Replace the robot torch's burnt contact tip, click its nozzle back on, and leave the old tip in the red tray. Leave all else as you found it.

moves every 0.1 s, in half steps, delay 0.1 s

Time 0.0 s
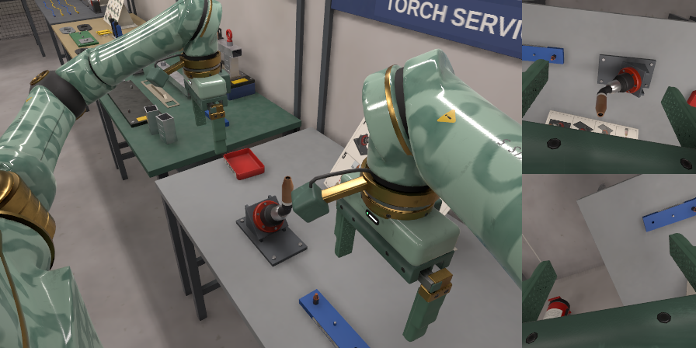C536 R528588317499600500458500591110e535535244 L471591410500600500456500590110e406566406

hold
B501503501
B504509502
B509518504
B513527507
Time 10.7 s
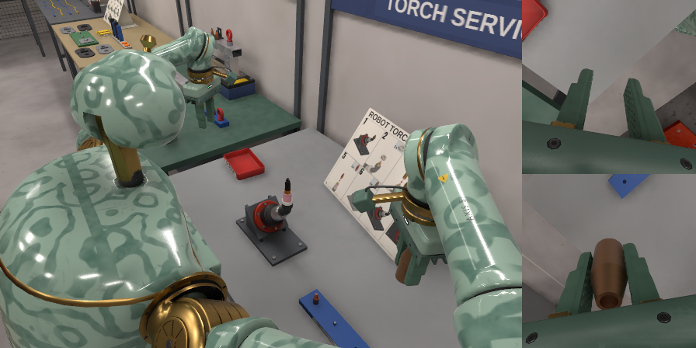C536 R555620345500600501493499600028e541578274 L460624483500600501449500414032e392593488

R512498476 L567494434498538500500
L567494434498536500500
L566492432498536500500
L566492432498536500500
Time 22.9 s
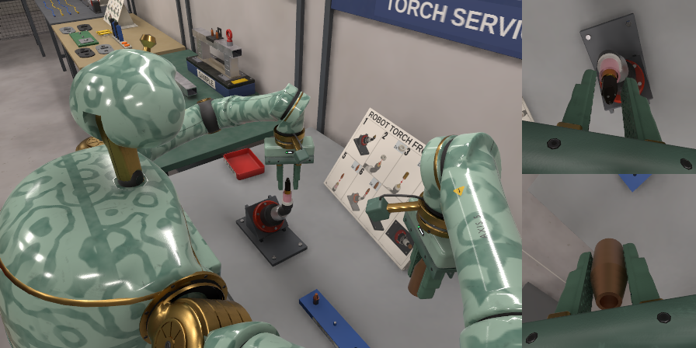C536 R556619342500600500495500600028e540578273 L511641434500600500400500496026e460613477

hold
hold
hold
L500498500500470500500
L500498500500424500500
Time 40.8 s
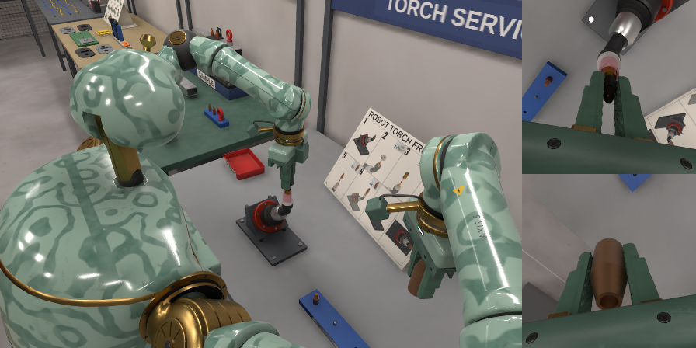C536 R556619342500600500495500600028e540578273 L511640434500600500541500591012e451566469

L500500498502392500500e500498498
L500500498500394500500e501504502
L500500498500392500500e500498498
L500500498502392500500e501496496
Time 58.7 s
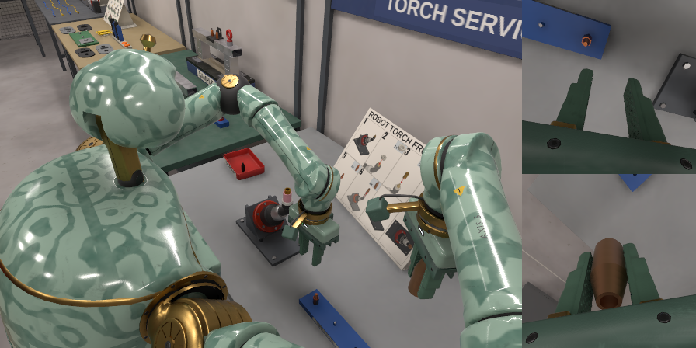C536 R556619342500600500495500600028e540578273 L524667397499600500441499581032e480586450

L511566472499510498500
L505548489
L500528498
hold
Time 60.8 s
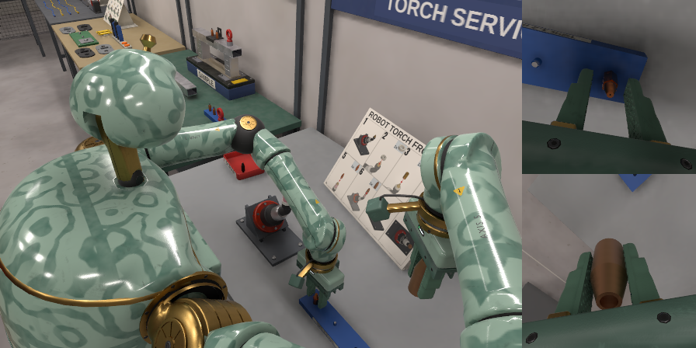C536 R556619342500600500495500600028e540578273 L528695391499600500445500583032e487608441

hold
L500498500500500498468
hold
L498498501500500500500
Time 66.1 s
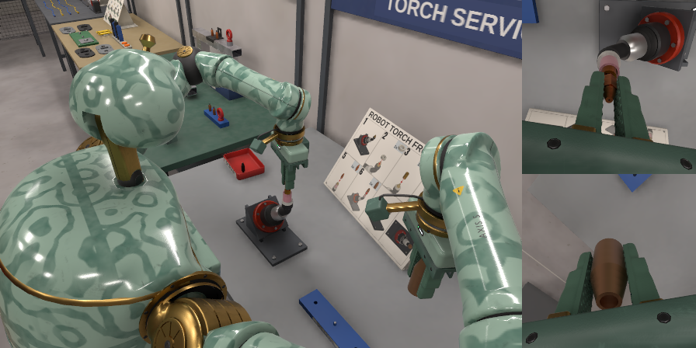C536 R556619342500600500495500600028e540578273 L512640434500600501473499596012e453578475

L501500496498610500500e511550515
L501500496500610500500
L501500496498610500500
L501500496498610500500
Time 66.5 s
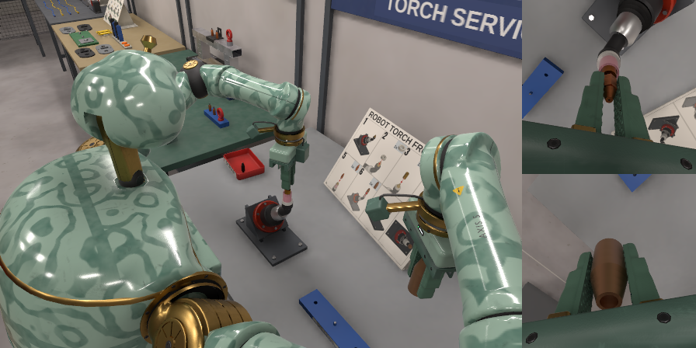C536 R556619342500600500495500600028e540579273 L511640434500600501554500584012e455588478

L501500496498608500500
L501500496498610500500e512548501
L501500496498610500500
L501500496498610500500
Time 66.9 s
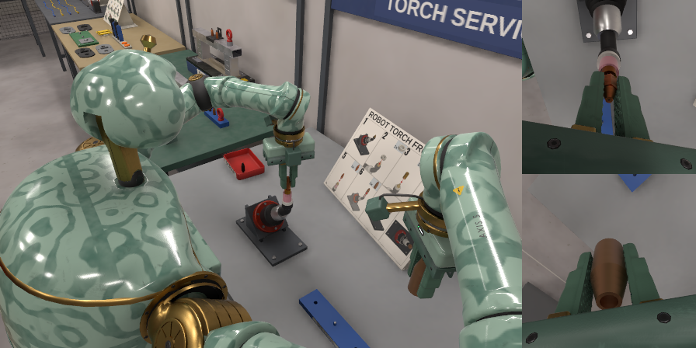C536 R556619342500600500495500600028e540578273 L511640434500600500599500516012e457597479

L499500496498610500500
L499500498498610500500
L499500498498610500500e505522497
L499500498500608500500e502506499
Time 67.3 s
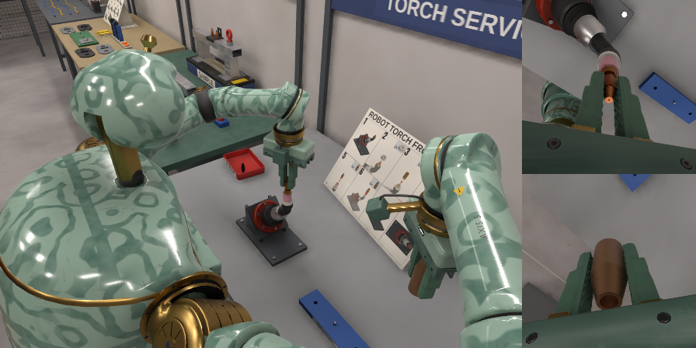C536 R557619342500600500495500600028e540578273 L511640434500600500578500437012e458605478

L499500498500608500500e500502500
L499498498498610500500e500500500
L498498500500608500500e500500500
L498498500500608500500e500500500
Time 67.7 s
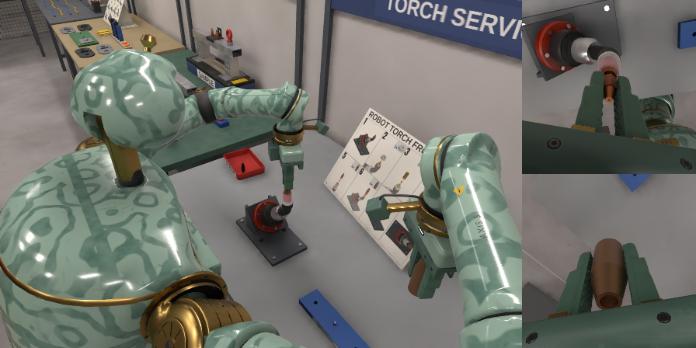C536 R556619342500600500495500600028e540578273 L511640434500600500506500400012e458606478

L500498500500608500500e500498500
L500498500500608500500e500496500
L500496500500608500500
L500496500500610500500
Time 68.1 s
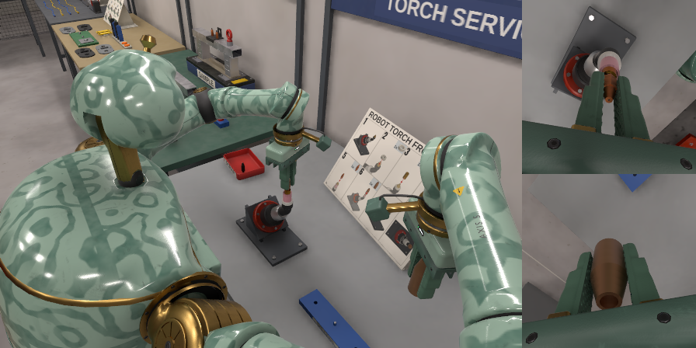C536 R556619342500600500495500600028e540579273 L511640435500600500430500429012e458606478

L500496500500602500500
L500496500500562500500
hold
L500496500500502500500
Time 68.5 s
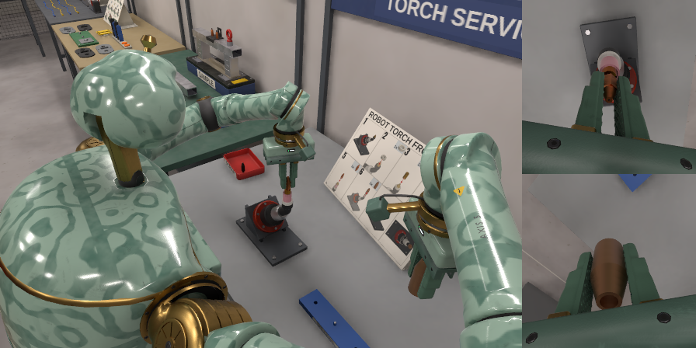C536 R556619342500600500495500600028e540578273 L511640435500600500402500480012e460612477

hold
L498498500
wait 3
L500500500500500500514
hold
hold
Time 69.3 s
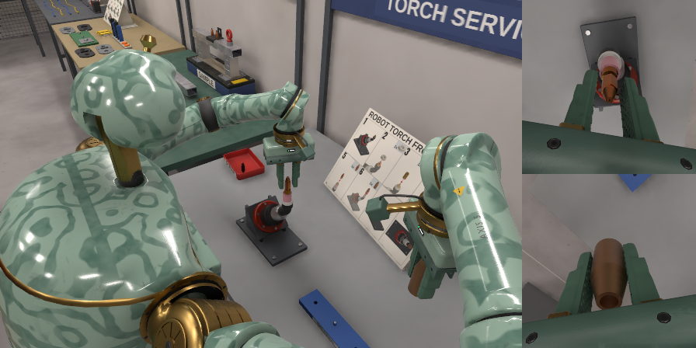C536 R556619342500600500495500600028e540578273 L511640435500600500402500480026e460612477

L498498500
L498498500500496500500
L498498500500462500500
L500496500500418500500
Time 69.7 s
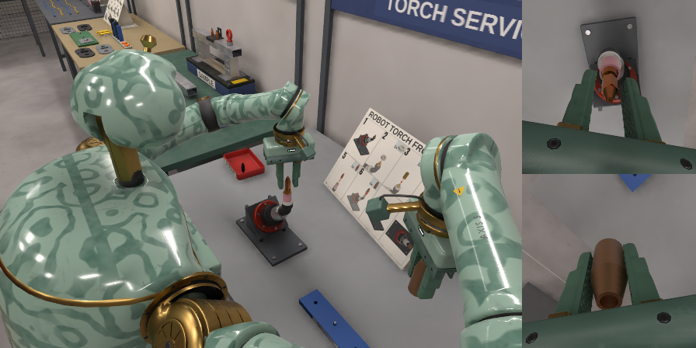C536 R556619342500600500495500600028e540579273 L511640435500600500405500468026e460611477

L500496500500396500500
L498498500500394500500
L498498500500392500500
L498498500500392500500e491464502
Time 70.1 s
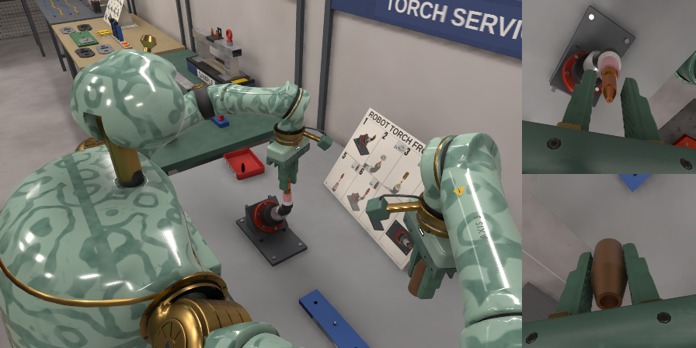C536 R556619342500600500495500600028e540578273 L511640435500600500449500414026e458603478

L498498500500394500500
L500500500500392500500
L500500500502392500500
L498498500502392500500
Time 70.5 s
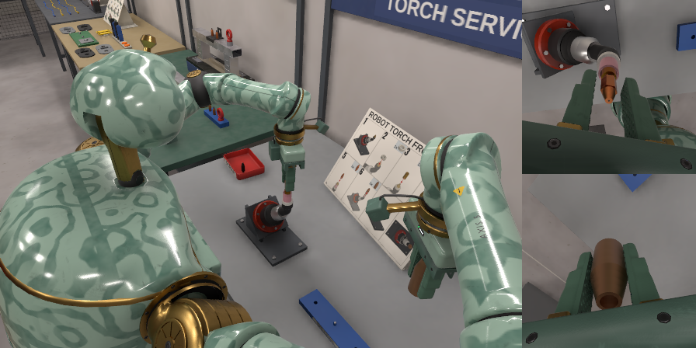C536 R556619342500600500495500600028e540578273 L512640435500600500529500404026e456595479

L498498500500390500500
L498498500500392500500
L498498500502392500500
L498498500502392500500
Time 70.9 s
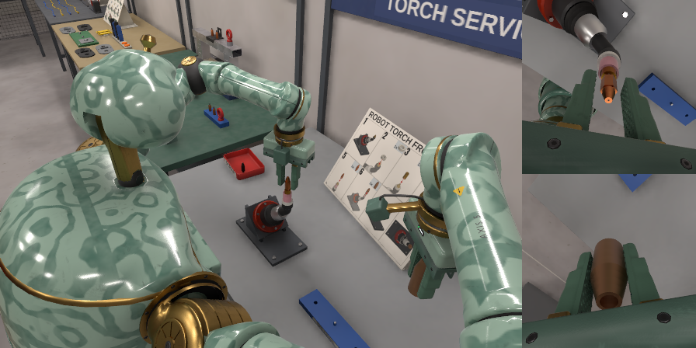C536 R556619342500600500495500600028e540578273 L511640435500600500591500458026e454585477

L498498500500392500500
L498500500500394500500
L498500500502392500500
L500498498502392500500
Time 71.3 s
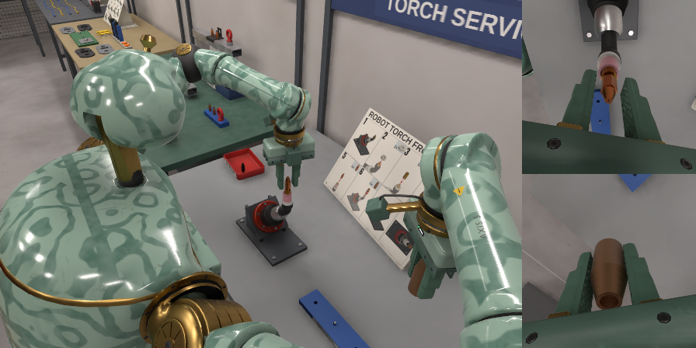C536 R556619342500600500495500600028e540578273 L511640434500600500587500549026e452574473

L500498498500392500500
L498498500500392500500
L498498500502392500500
L498498500502392500500e496472481
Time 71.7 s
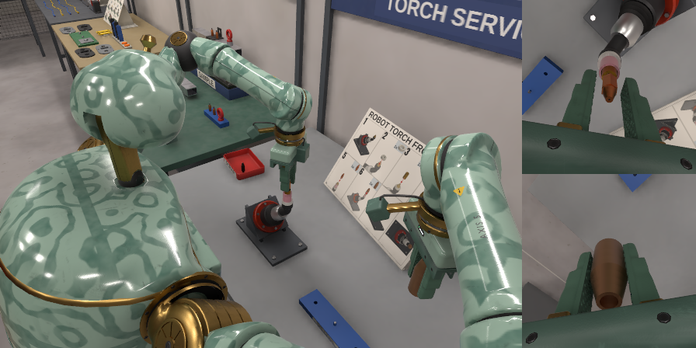C536 R556619342500600500495500600028e540578273 L512640434499600500523500597026e451565468

L500498500500390498500e497492495
L500500500500394498500e500502502
L498500500500394500500e500500500
L498498500502392500500e500498498
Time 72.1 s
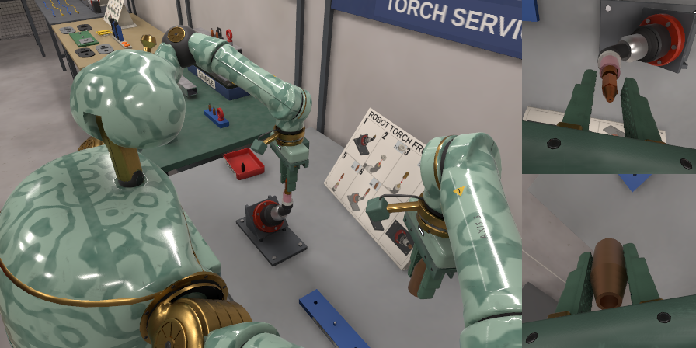C536 R556619342500600500495500600028e540578273 L512640434500600500452500588026e451564467

L498498500502390500500e500500500
L500498498500392500500e500502502
L500500500500392500500e500490492
L498500500502394500500
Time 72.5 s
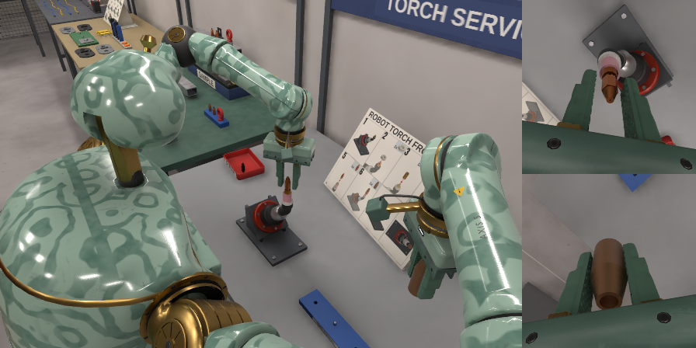C536 R556619342500600500495500600028e540579273 L512640434500600500403500523026e451564467

L499498498502430499500
L498498500500472498500
hold
L500500502500502500474
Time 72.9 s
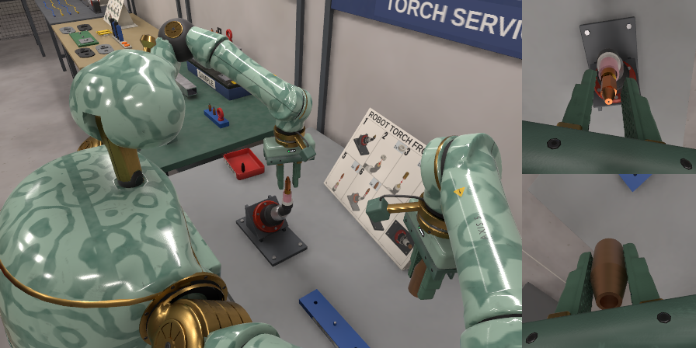C536 R556619342500600500495500600028e540578273 L512640434500600500402500480026e451559463

L500500500500502500500
L499498498
hold
L499498498500502500500
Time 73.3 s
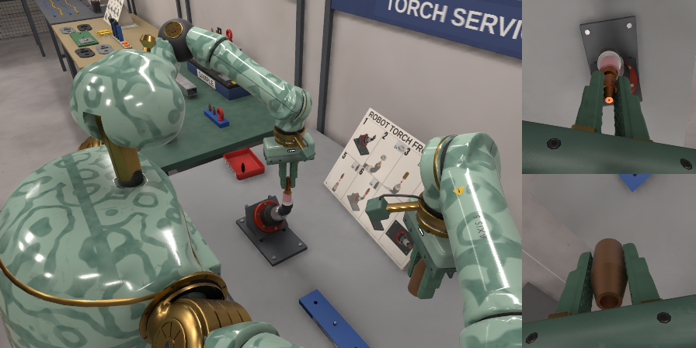C536 R556619342500600500495500600028e540578273 L512640434500600500402500481012e451559463

L499498498500538500500
L499498498498582501500
L499498498498604501500
L499498498498610500500
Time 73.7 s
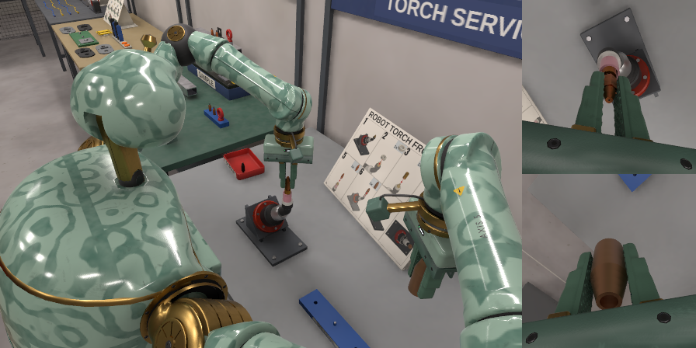C536 R557619342500600500495500600028e540578273 L512640434500600500402500521012e451563466

L499498498498610501500
L499498498498610501500
L499498498498608501500
L499498498498608501500
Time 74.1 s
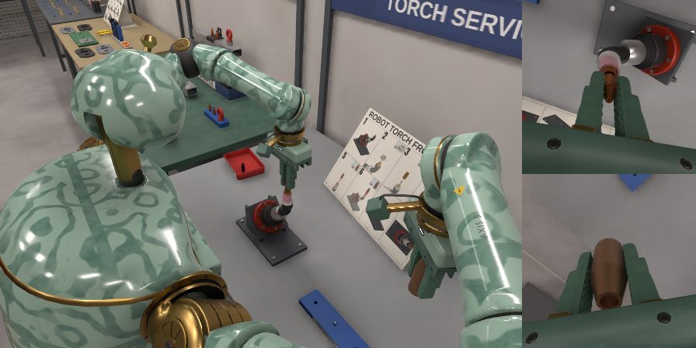C536 R556619342500600500495500600028e540578273 L512640434500600501460500592012e452575474

L499498498498608501500
L499498498498610500500
L499498498498610500500
L499498498500608500500
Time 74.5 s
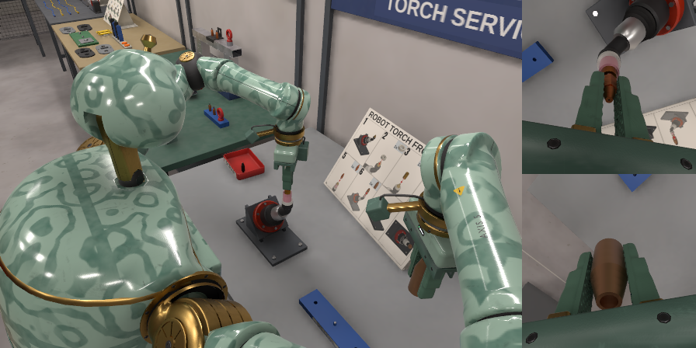C536 R556619342500600500495500600028e540578273 L511640434500600500532500595012e453582476

L499498498500608500500
L500498498498608500500
L500498498498610500500
L500498498500610500500
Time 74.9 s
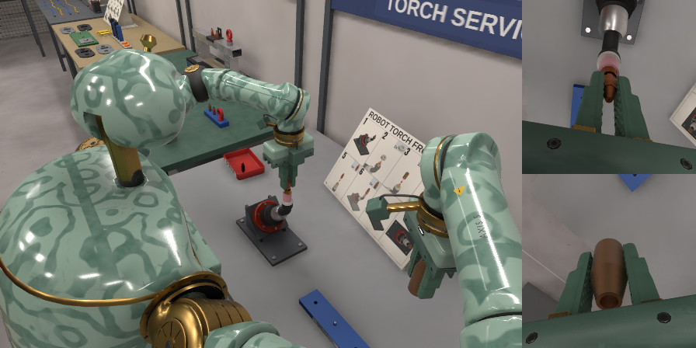C536 R556619342500600500495500600028e540578273 L511640434500600500592500540012e455591478

L500498498500608500500e512548501
L500498498498606500500
L500498498498608500500
L500498498498610500500
